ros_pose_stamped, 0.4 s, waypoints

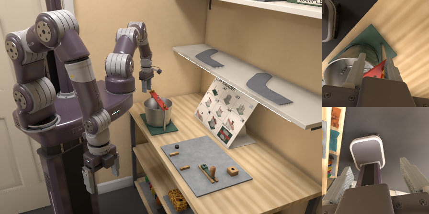R 317 -144 260, 0 0 -100, 0 -100 0, 94. L -184 627 191, 1 0 -100, -13 99 0, 39. Base. Camera 894 -563 882, -56 69 -45, 77 63 1
right_pose: {position: {x: 0.3167, y: -0.1443, z: 0.2598}, orientation: {x: 1.000, y: 0.000, z: 0.000, w: 0.000}}
right_gripper: {position: 0.0940}
left_pose: {position: {x: -0.1841, y: 0.6265, z: 0.1912}, orientation: {x: -0.065, y: 0.998, z: -0.002, w: 0.003}}
left_gripper: {position: 0.0392}
base: {forward: 0.0000, left: 0.0000, turn_left: 0.000}

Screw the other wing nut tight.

right_pose: {position: {x: 0.3168, y: -0.1438, z: 0.2597}, orientation: {x: 1.000, y: 0.000, z: 0.000, w: 0.000}}
left_pose: {position: {x: -0.1492, y: 0.6536, z: 0.1908}, orientation: {x: -0.165, y: 0.986, z: 0.002, w: -0.001}}
left_gripper: {position: 0.0399}
base: {forward: -0.0002, left: 0.0001, turn_left: 0.000}
